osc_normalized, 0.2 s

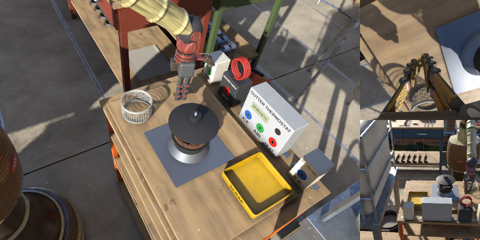R 771 186 842, -1 -1 -100, -5 -100 1, 15. Camera 527 -495 1580, 22 59 -78, 97 -24 10

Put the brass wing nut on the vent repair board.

[-0.001, 0.030, -0.148, 0.001, 0.002, 0.011, 1.00]
